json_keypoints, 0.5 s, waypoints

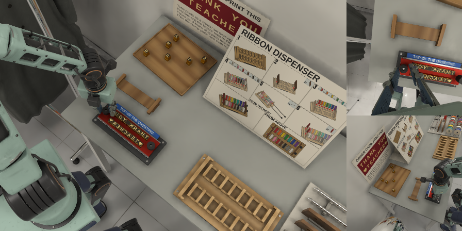R 296 195 61, 0 0 -100, 67 -74 0, 34. Camera 172 -299 1129, 25 30 -92, 81 -59 3
{"arm": {"points": [295.6, 195.4, 181.3, 278.0, 215.1, 61.3, 313.9, 175.2, 61.4]}}

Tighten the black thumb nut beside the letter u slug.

{"arm": {"points": [296.0, 195.8, 204.7, 277.2, 214.6, 84.6, 315.5, 176.3, 84.8]}}
